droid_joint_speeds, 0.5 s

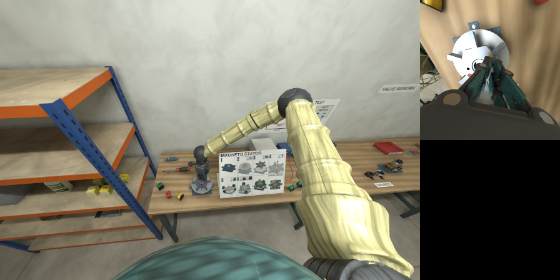R joints 100 26 46 107 87 50 24, 659 -79 84, 1 0 -100, 81 -59 0, 8. Torso joints 841. Base. Camera 132 -18 877, 73 -15 -66, -21 -98 0

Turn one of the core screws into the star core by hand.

[-0.03, 0.00, 0.05, 0.01, -0.03, 0.04, 1.92, 1.00, -0.003, 0.000, 0.000, 0.000]
